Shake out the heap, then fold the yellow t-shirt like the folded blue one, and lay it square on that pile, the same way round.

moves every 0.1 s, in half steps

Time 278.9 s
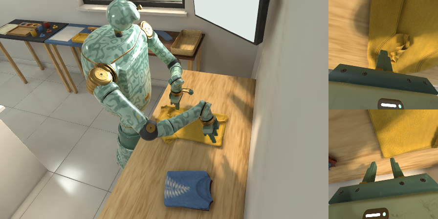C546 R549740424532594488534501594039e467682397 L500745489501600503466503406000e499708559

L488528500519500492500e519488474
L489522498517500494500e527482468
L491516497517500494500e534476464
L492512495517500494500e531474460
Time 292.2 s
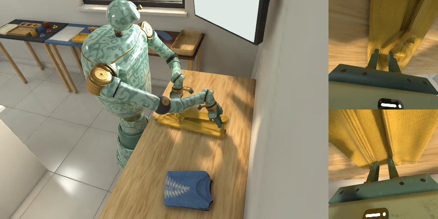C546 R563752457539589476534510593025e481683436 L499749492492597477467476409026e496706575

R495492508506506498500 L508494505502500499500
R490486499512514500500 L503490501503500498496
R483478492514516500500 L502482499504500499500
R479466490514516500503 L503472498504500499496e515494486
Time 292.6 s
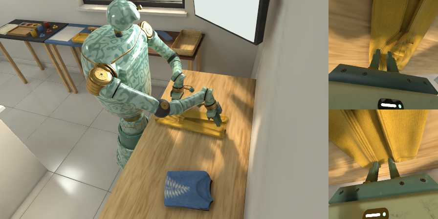C546 R561748457538590480543502590031e480684432 L501746492492598480467478408015e498705574

R473456484514516500500e488502438 L502464496505500497500
R468448480514516500500e485500433 L501458497505500497496
R464442474514516500500 L499454496504500499500
R464442474514514500500 L499456496504500499500
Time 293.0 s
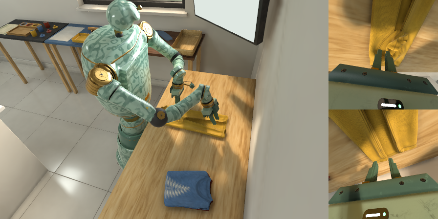C546 R553737452536592486554492584031e476685418 L501737491494598483467482408011e503702571

R476464482508508502500 L499472496
R491488494501504502503
L499500503
R501498502500500500500
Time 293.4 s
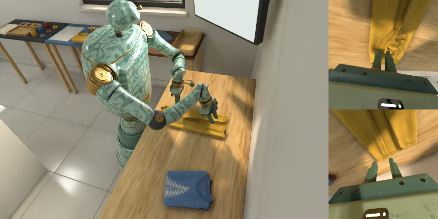C546 R552734451535593487556490582034e475685413 L501735491494599484466483407011e506700569

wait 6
R498500501
hold
R498500501
hold
hold
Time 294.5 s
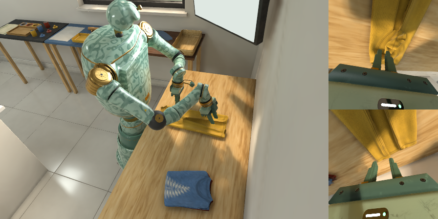C546 R552734451535593487556490582034e475685413 L501735491494599484466483407011e506700569

L494500468500500500503
L487502437498500501500
L486504428498500501495e496514431
L486506435497500499494e488516438
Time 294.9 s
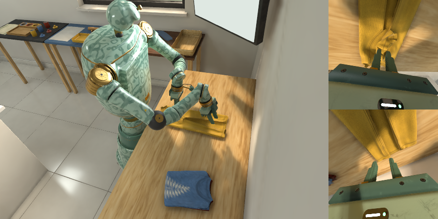C546 R552734451535593487556490582034e475685413 L499736480493598483467482407007e506702559

L486508442497500499500e487514444
L488512448
L491512453497500499500
L494514461496500501495
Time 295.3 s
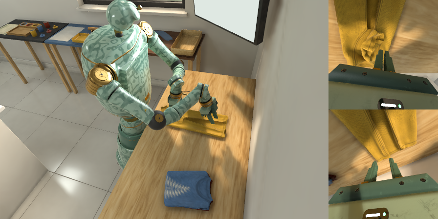C546 R552734451535593487556490582034e475685413 L497738469493598482467481408005e504704548

L493514471
L494516480
L498522487
L499526491
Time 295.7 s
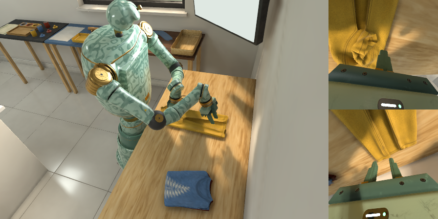C546 R552734451535593487556490582034e475685413 L496742464493598481467480408000e501706544

L498530494
L498534497
L499528498
L500520500
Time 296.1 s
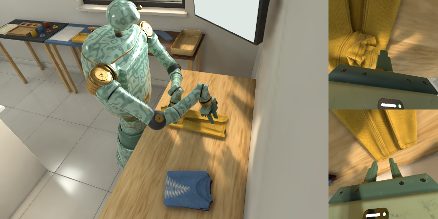C546 R552734451535593487556490582034e475685413 L496749462493598481467480408000e498708544

L503512508
L506506517
L509500525
L510498530
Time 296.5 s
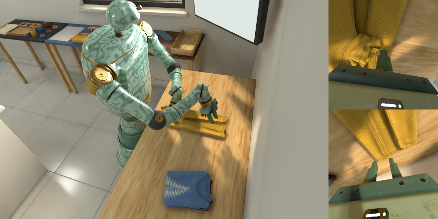C546 R552734451535593487556490582034e475685413 L497751466493598481467480408000e498708548

L510500530
L510500530
L510500530e497500528
L511500531e496500531
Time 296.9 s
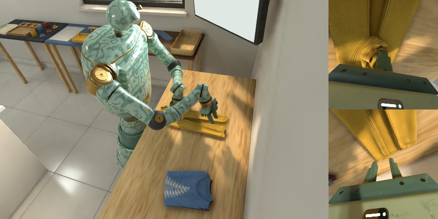C546 R552734451535593487556490582034e475684413 L499751472493598481467479408000e499708554

L511498531
L511498531
L511500531
L510498530
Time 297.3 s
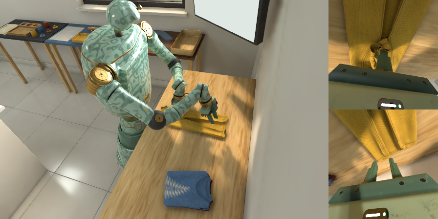C546 R552734451535593487556490582034e475684413 L502751478493598481467479408000e499707561

L507498529
L507498529
L506498524
L504498521
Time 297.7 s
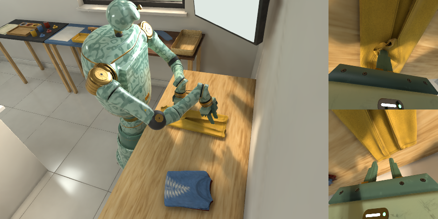C546 R552734451535593487556490582034e475684413 L504750485493598481467479408000e499706567

L502492518
L501486516
L501476516
L499466517
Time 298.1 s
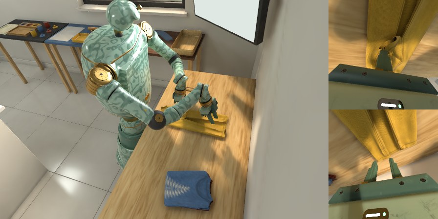C546 R552734451535593487556490582034e475684413 L504747489493598481467480408000e500704571

L496458517
L495454515
L495450510
L494452509
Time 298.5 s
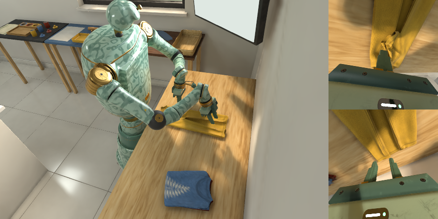C546 R552734451535593487556490582034e475684413 L503737492494598481467480408000e505699573

L494470506
hold
hold
hold
hold
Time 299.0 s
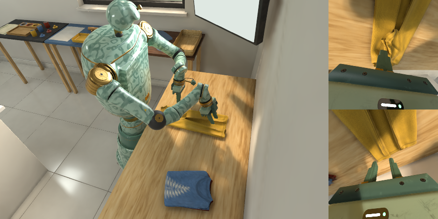C546 R552734451535593487556490582034e475684413 L503734493493598481467480408000e507698573

hold
B496502500
B484505500
B471510500
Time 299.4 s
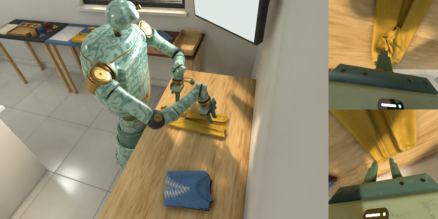C546 R548735454535593487556490582034e472684415 L500734495493598481467480408000e505697575

L493496504 B461514501
Le494506499 B456515501
B456515500
B464513500
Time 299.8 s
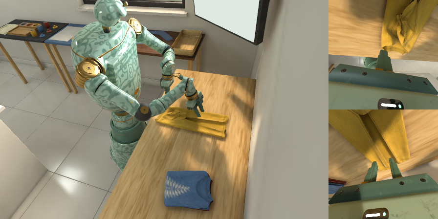C546 R532734467536593487556490583034e458685428 L484733508493598481467480408000e489698587

B476509500
hold
hold
hold
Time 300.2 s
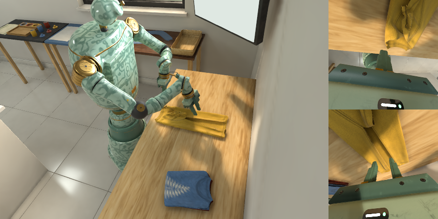C546 R530734469535593487556490582034e453685432 L481734511493598481467480408000e484698592

hold
hold
hold
hold
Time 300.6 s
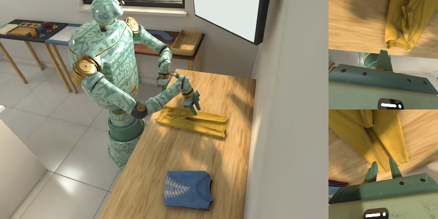C546 R529734470535593487556490583034e453684432 L481734511493598481467480408000e484698592

R483498492506510501500 L502500489498514497500
R464496485509520503503 L505500478496528493500
R457498482512524504500 L506500472496534493500
R460500483512524504500 L508500476496534493510
